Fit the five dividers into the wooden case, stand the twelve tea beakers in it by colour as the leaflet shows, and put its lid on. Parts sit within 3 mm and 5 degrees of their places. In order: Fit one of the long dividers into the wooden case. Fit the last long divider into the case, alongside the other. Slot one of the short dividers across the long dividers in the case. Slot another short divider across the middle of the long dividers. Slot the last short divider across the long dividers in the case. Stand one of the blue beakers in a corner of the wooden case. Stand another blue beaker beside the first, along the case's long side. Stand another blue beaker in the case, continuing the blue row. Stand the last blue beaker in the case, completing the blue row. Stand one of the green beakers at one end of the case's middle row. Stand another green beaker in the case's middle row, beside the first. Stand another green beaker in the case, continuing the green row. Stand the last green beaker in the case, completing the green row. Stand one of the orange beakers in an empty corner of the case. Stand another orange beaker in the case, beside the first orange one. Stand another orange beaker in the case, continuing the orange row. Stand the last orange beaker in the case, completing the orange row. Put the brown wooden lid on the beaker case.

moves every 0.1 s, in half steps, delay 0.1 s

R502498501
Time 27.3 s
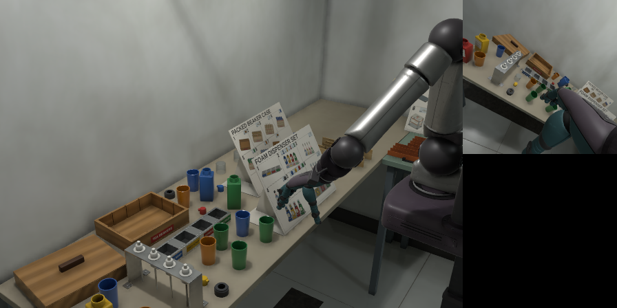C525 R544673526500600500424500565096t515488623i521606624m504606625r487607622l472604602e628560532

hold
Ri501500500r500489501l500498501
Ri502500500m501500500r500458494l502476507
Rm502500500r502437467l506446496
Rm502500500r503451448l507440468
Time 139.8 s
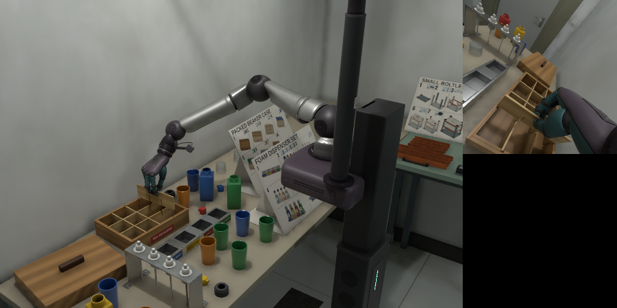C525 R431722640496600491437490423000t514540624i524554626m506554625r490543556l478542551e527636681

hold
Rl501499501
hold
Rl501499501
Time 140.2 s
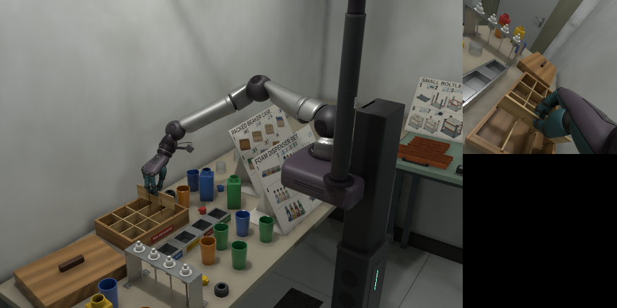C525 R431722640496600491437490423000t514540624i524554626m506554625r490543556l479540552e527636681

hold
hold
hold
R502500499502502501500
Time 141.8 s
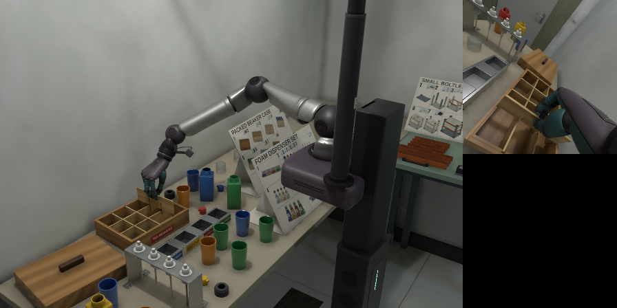C525 R430726639495600494436492424000t514540624i524554626m506554625r490543556l479540553e526637680

R501506502500502500500
R499506502500504500500
R498504501
R498504499
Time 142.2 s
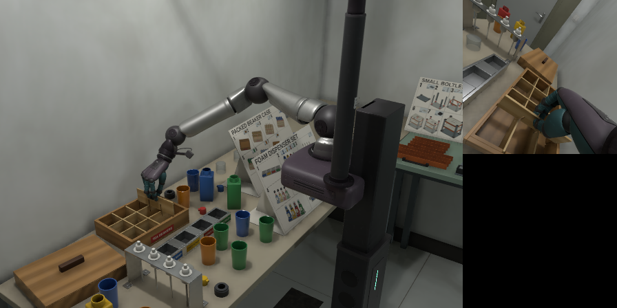C525 R430727639495600493435492424000t514540624i524554626m506554625r490543556l479540553e526638680

hold
R502502499501502502500
R502502499
R504504499503500503500
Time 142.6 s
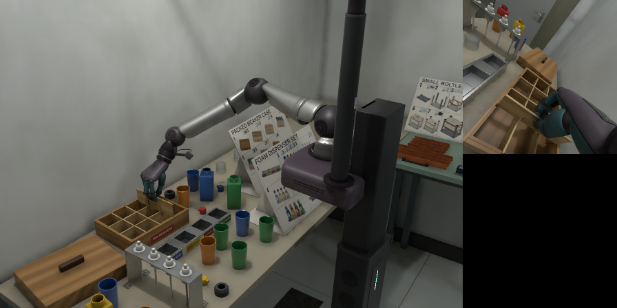C525 R430728639495600494435492425000t515540624i524554626m506554625r490543556l479540553e525639679

R506504500503498503500
R507504498503498505500
R507502498503500505500
hold
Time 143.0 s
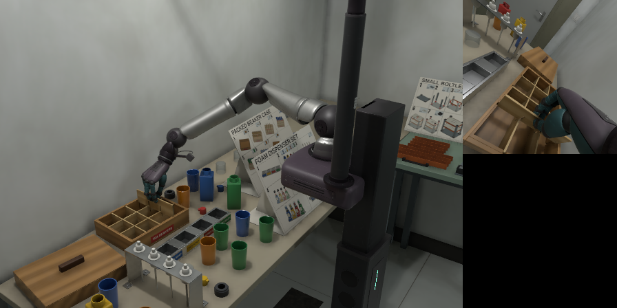C525 R430729639493600495435492424000t514540624i524554626m506554625r490543556l479540553e526639680

hold
hold
R504500499
R504504499
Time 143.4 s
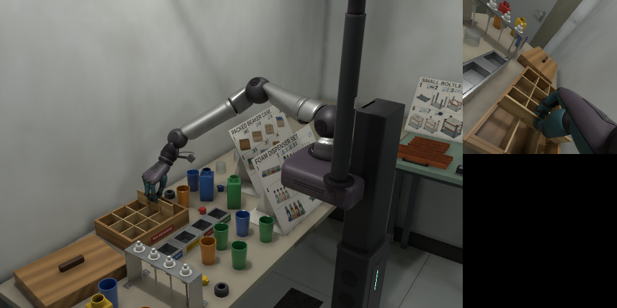C525 R430729639492600496435492424000t514540624i524554626m506554625r490543556l479540553e526638680

R504508499501500502500
R502512501
R502512501
R502514499
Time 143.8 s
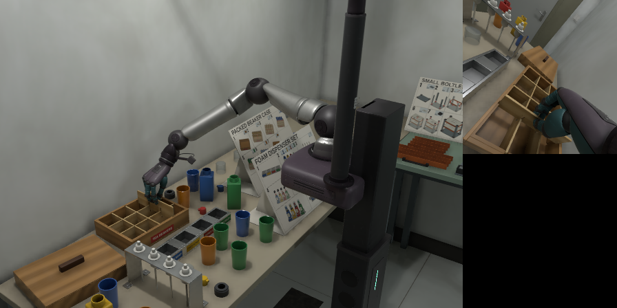C525 R430731639491600496435491424000t514540624i524554626m506554625r490543556l479540553e526639680

R504512499
R504514499
R504512501
R502514501
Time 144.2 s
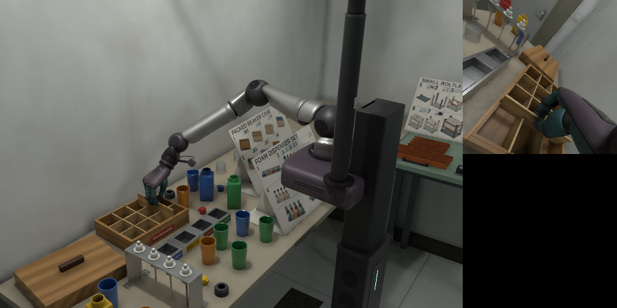C525 R430733638491600497435491424000t514540624i524554626m506554625r490543556l479540553e526641680

R502512501
R502514499
R504512499
R504512499
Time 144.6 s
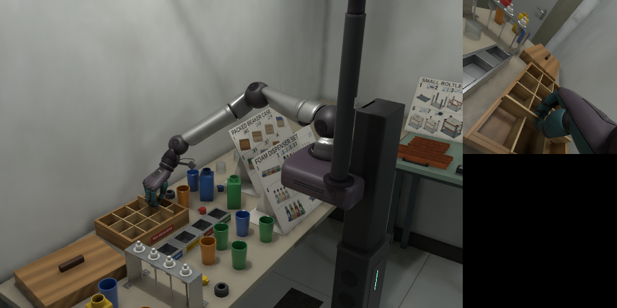C525 R430736638491600496435491424000t514540624i524554626m506554625r490543556l479540553e526643680

R502512501
R502512501
R502514501
R502512499
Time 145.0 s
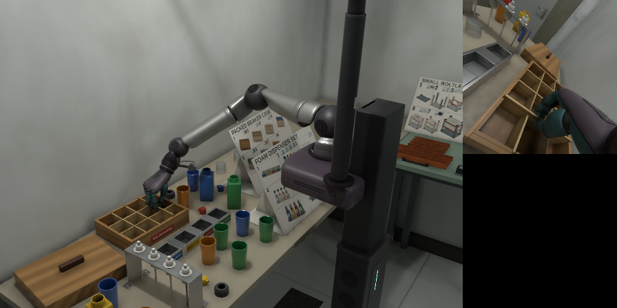C525 R430738639491600497435491424000t514540624i524554626m506554625r490543556l479540553e526645679

R502512499
R502508499
hold
R504500501
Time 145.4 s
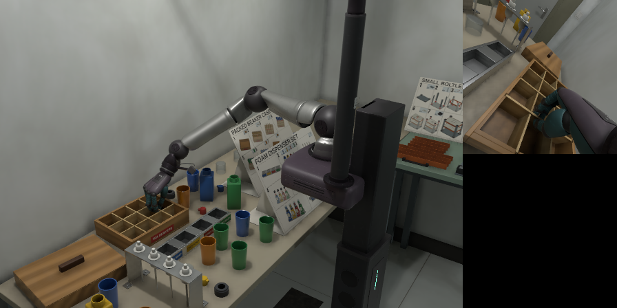C525 R430740638491600497435491424000t514540624i524554626m506554625r490543556l479540553e525646679

R504500501
hold
hold
Rt500510497i499495498m500495498l500499501
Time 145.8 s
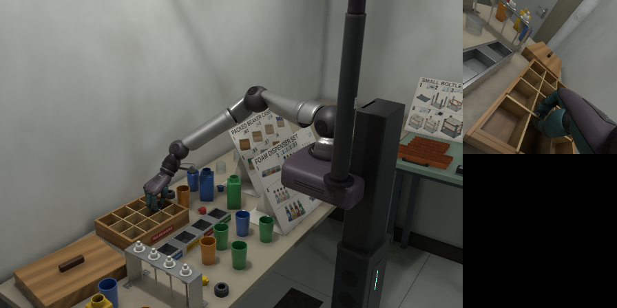C525 R430740639491600497435491424000t514540624i524554626m506554625r490543556l479540553e525647679

Rt500502499i500499499m500499499l500500501
Rt500499500i500502500m500502500l500501500
Rt500497500i500503500m500504500l500501500
Rt500494500i500507500m500506500r500499501
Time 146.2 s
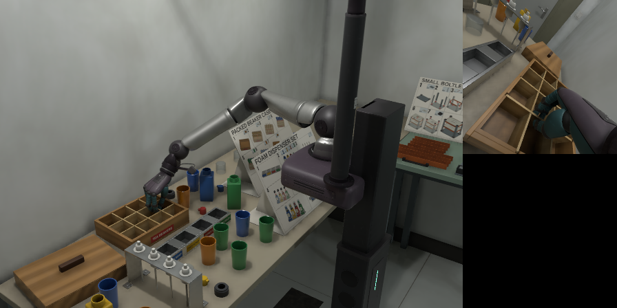C525 R430740639491600497435491424002t514538625i524555626m506556625r490543556l478540553e525647679

Rt500481500i500517500m500517500r500498503l500500502
Rt501472500i500527500m500527500r500499503
Rt501476500i500522500r500499506
Ri500513500m500513500r500499505l501500502
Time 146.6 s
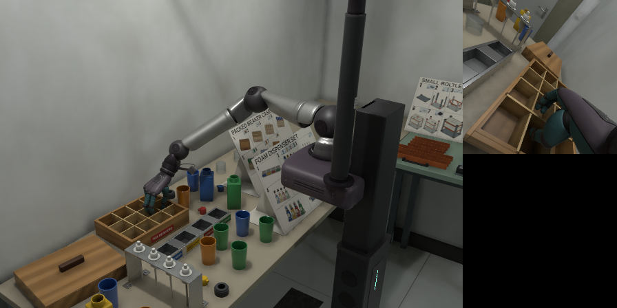C525 R430741639491600497435491424048t515516625i524578626m506579626r490541559l478540555e525647679

Rr500500504
Ri500502500r500500502
Rr500500502l500500502
hold
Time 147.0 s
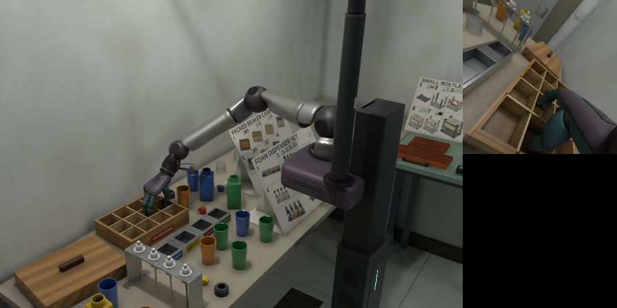C525 R430741639491600497435491424064t515507625i524586626m506586626r490541564l479540557e525647679

Rl500500502
R502492501
R502476501
R503450503l501499501
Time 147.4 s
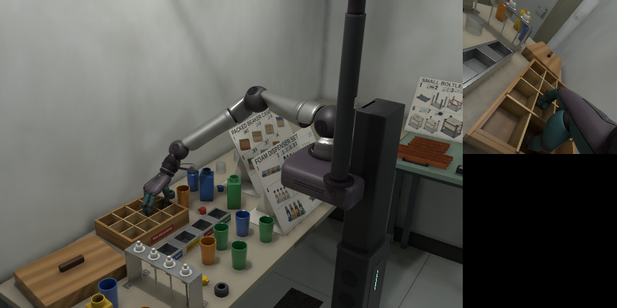C525 R430740639491600497435491424065t515507625i524586626m506586626r490541566l478540559e525647679

R507418510502502501500
R516396525502506501500
R526390547502514501500
R536400569502522501500
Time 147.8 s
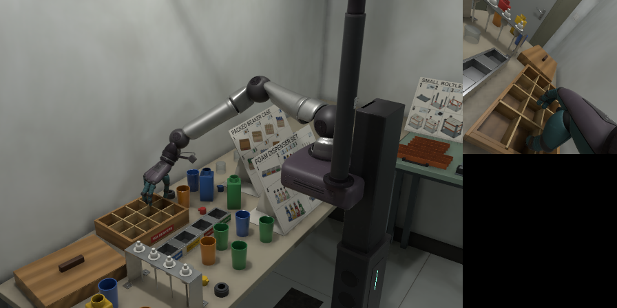C525 R431727641490600498434492426065t515507625i524586626m506586626r490541566l479539560e527637681

R545420588504534501500
R549438598506540500500
R551456598506546500500
R549468596506546500500
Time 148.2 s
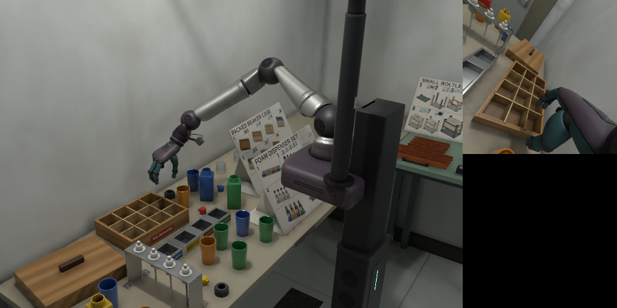C525 R438714656490599502421493439065t515507625i524586626m506586626r490541566l479539560e538621685

R546478591508548500500
R545484590509548498500
R543490588509548498500
R543492590507548498500
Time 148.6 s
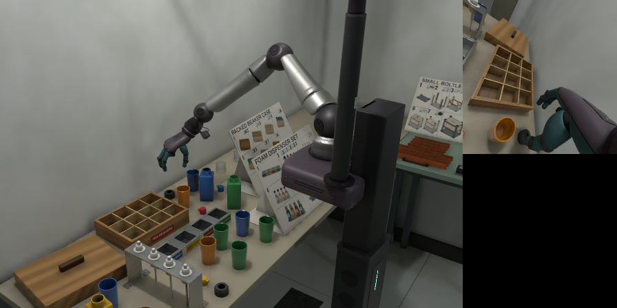C525 R446710671492599509407496464065t515507625i524586626m506586626r490541566l479539560e545608683

R545496590507546498500
R545500594507546496500
R549510602507544496500
R548520601507540496500
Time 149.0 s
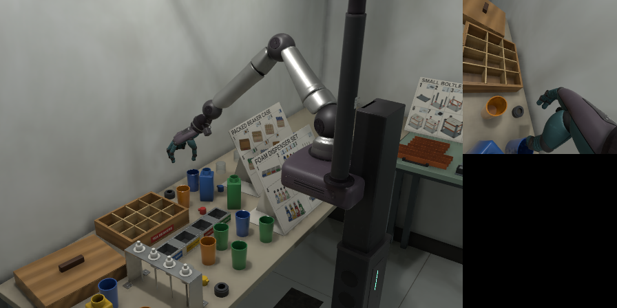C525 R453710687497599514401498490065t515507625i524586626m506586626r490541566l479539560e545598677

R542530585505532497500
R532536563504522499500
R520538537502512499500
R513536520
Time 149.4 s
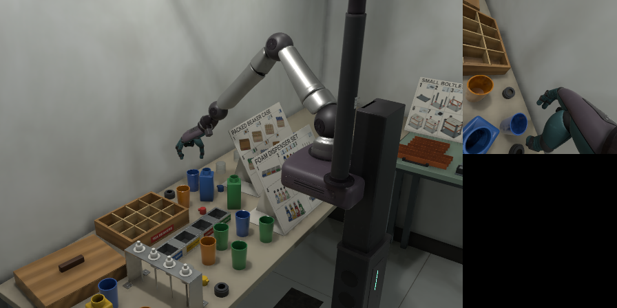C525 R460715701501599517400499508065t515507625i524586626m506586626r490541566l479539560e543597676

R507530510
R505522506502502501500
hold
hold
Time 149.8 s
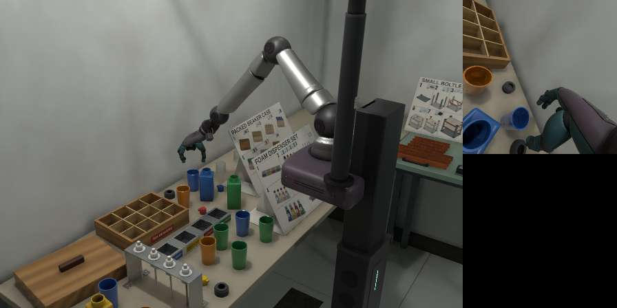C525 R461720703502598517400500510065t515507625i524586626m506586626r490541566l479539560e542601677

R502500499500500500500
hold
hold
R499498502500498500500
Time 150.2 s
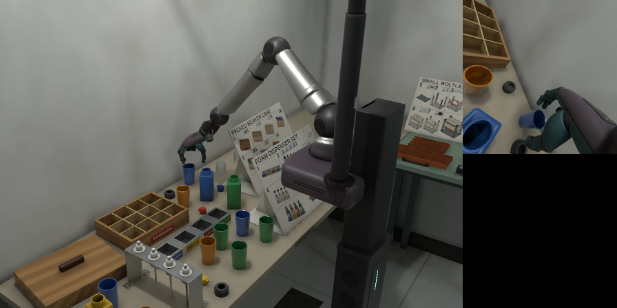C525 R461721703502598517400500510065t515507625i524586626m506586626r490541566l479539560e541601677

R499496504500492500500
R495496509500482500500
R492496512500472500500
R491498516500464500500
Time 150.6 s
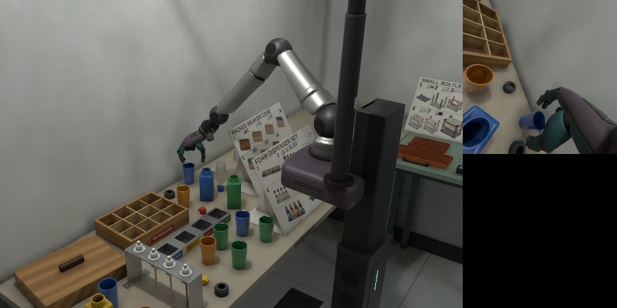C525 R460721704501598518400500504065t515507625i524586626m506586626r490541566l479539560e543603679

R491496518499460502500
R491496518499456502500
R491496518499456502500
R491498516500454500500
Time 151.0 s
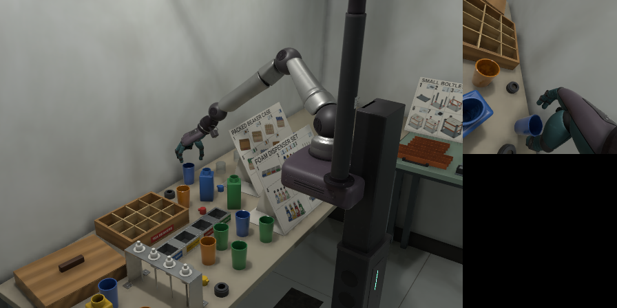C525 R458720707497598517402500480065t515507625i524586626m506586626r490541566l479539560e553614689

R494498515500456500500
R494498515500456500500
R494498515499456502500
R492498514498454501500e491572508
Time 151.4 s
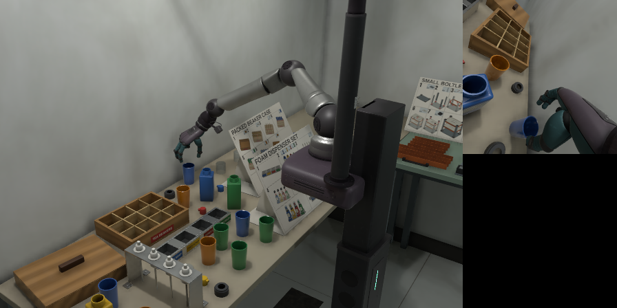C525 R456720710492598516410500455065t515507625i524586626m506586626r490541566l479539560e558626695

R492498514498454499500e477568502
R490500514500454500500
R489500516500456500500
R489500516500460500500
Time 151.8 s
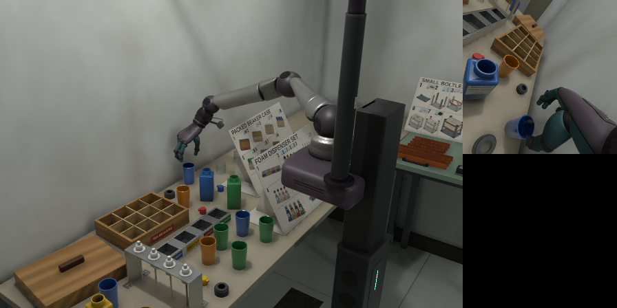C525 R454720713488598513426500433065t515507625i524586626m506586626r490541566l479539560e556638696

R491498516500466500500
R493498510500476500500
R496498507500484500500
hold
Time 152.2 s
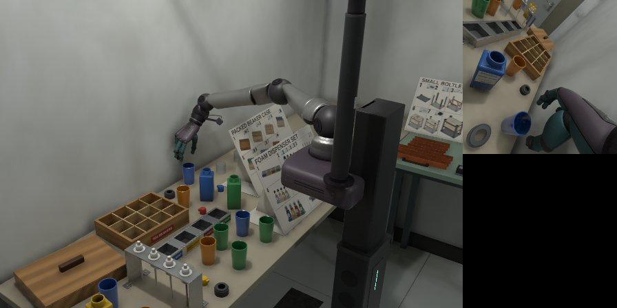C525 R452720715486598510439500420065t515507625i524586626m506586626r490541566l479539560e548644693

R499498502500496500500
hold
hold
hold
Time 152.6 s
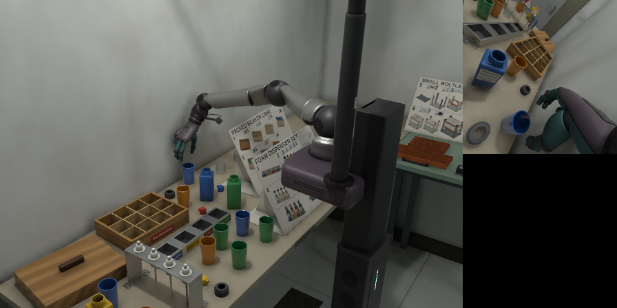C525 R452720716486599510442500419065t515507625i524586626m506586626r490541566l479539560e546645692

hold
hold
R509510498
R515524498
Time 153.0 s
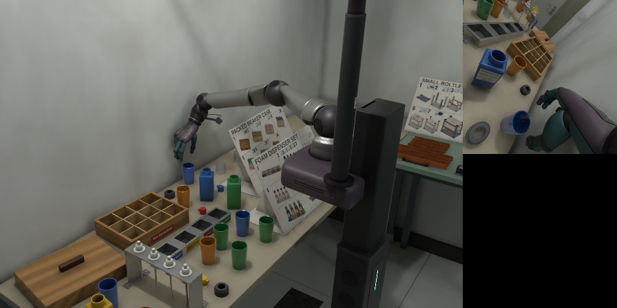C525 R452720716486599510442500419065t515507625i524586626m506586626r490541566l479539560e546645692

R517542499
R513552498
R509554498
R505550497
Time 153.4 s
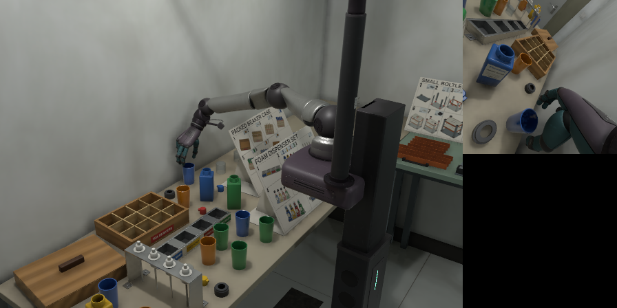C525 R454727716486599510442499419065t515507625i524586626m506586626r490541566l479539560e547648692

R502536499
R502526499
hold
hold
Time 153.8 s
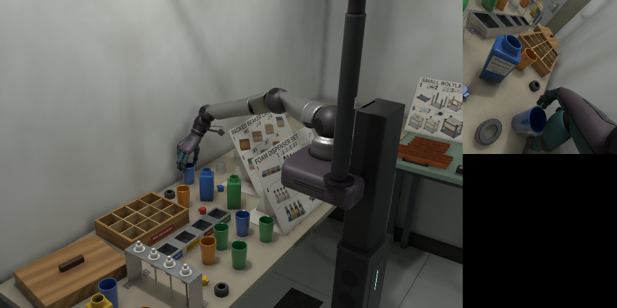C525 R454734716486599510442500419065t515507625i524586626m506586626r490541566l479539560e545653691

hold
hold
hold
hold
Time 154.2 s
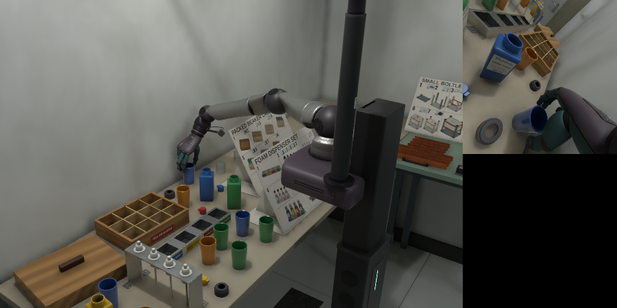C525 R454734716486599510442500419065t515507625i524586626m506586626r490541566l479539560e545653691

R501500496
hold
hold
hold
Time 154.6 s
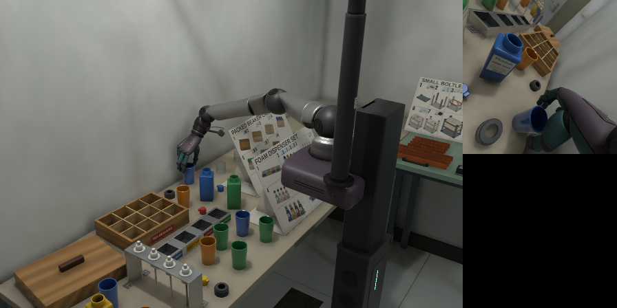C525 R454734715486599510442500419065t515507625i524586626m506586626r490541566l479539560e545653691

hold
Rt500504500i500496500m500495500
hold
Rt500504500m500495500
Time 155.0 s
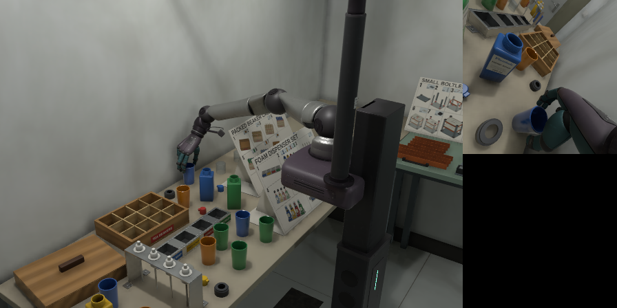C525 R454734715486599510442500419060t515509625i524584626m506584626r490541566l479539560e545653691

Rt500504500i500496500m500494500
Ri500496500m500494500
Rt500504500i500495500m500494500
Rt500504500i500494500m500494500
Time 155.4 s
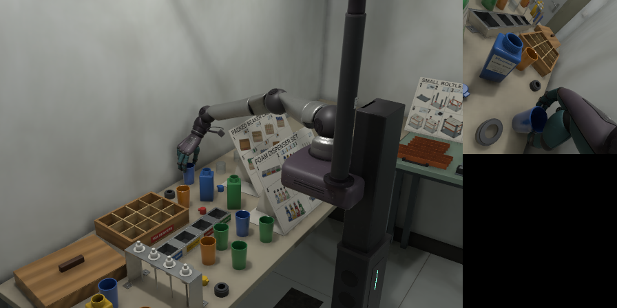C525 R454734715486599510442500419050t515513625i524579626m506577626r490541566l479539560e545653691

Rt500499500i500494500m500500499
Ri500497499
Rt500507499i499497499m500496499l500500499
Rt501515498i499495499m500492499r500500497l500500498
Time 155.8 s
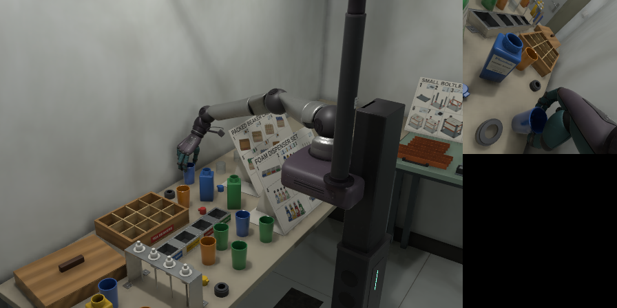C525 R454734715486599510442500419049t515512625i524575625m506576625r490541566l479539560e545653691

Rt501519497i499493499m500491498l501500497
Rt501517498r500500497
Rt501517498i499491499m500490498r500500497l501501497
hold
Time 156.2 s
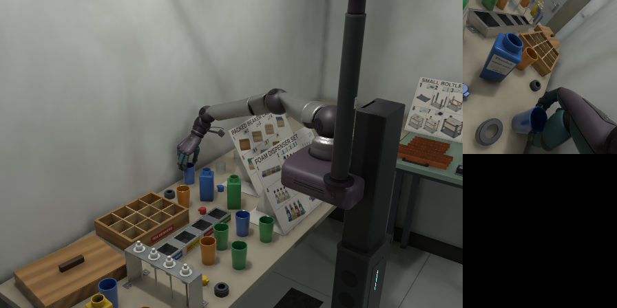C525 R454734715486599510442500419045t516514624i524575625m506574625r490540562l479539557e545653691

Rr500500497l500500498
Rr500501497l500500498
hold
R502488499r500501497l500501498
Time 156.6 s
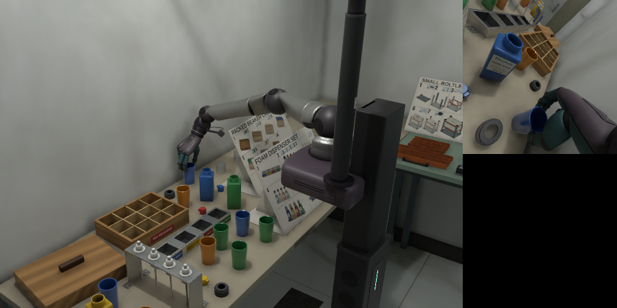C525 R454734715486599510442500419045t516514624i524575626m507574626r490541559l479540554e545653691

R502470499
R502444494
R501420490r499501499l500501499
R496410472500502500500
